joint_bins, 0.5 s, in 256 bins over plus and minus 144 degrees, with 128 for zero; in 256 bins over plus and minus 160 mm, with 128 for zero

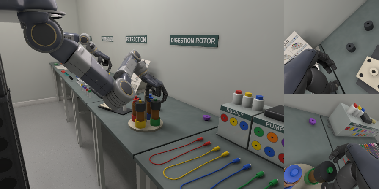R joints 9 48 -56 79 1 -105 83, 558 -104 933, 0 -1 -100, 71 -70 1, 57, tips 13 10 124, 24 83 125, 6 83 125, -10 40 64, -22 40 57. L joints 88 92 -96 106 81 -48 15, 463 374 1023, 0 0 -100, -99 11 0, 24, tips 15 -28 124, 24 -66 125, 6 -66 125, -10 -40 66, -22 -39 60. Torso joints 631. Base. Camera 27 -891 1245, 48 83 -29, 87 -50 -1

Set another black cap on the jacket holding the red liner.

139 132 130 144 135 121 113 152 128 128 128 128 128 128 128 128 128 128 128 129 128 128 129 110 119 122 119 102 123 162 160 128 141 128 128 115 128 128 115 128 128 128 128 128 128 128 129 128 128 128
